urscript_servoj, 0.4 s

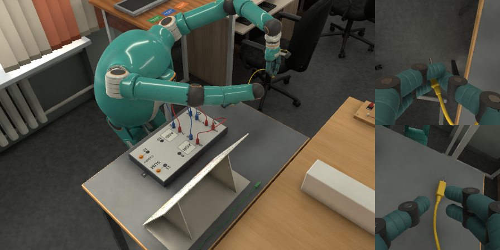R joints 110 16 -96 48 -27 95 128, 401 99 51, -76 23 -61, 0 94 35, 16, tips 0 -17 145, 12 16 146, -12 17 146. L joints 123 59 -90 75 -76 88 -63, 606 212 188, 11 5 -99, -24 -97 -8, 0, tips 0 8 145, 12 1 143, -12 -13 147. Torso joints 433. Base. Camera 823 -1053 1109, -34 62 -71, 90 43 -5
servoj([1.9174, 0.2706, -1.6804, 0.8344, -0.4735, 1.6503, 2.2326]) # right
rq_move(222) # right
set_thumb([0.000, -0.017, 0.145]) # right
set_index([0.012, 0.016, 0.146]) # right
set_middle([-0.012, 0.017, 0.146]) # right
servoj([2.1493, 1.0220, -1.5780, 1.3018, -1.3276, 1.5398, -1.1039]) # left
rq_move(255) # left
set_thumb([0.000, 0.008, 0.145]) # left
set_index([0.012, 0.001, 0.143]) # left
set_middle([-0.012, -0.013, 0.147]) # left
set_torso([0.433])
set_base([0.000, 0.000, 0.0000])

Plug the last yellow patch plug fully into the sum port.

servoj([1.9084, 0.2771, -1.6832, 0.9632, -0.4815, 1.5448, 2.2757]) # right
set_index([0.012, 0.015, 0.146]) # right
set_thumb([0.000, -0.002, 0.140]) # left
set_index([0.012, 0.003, 0.142]) # left
set_middle([-0.012, 0.005, 0.139]) # left
set_base([0.000, 0.000, 0.0001])
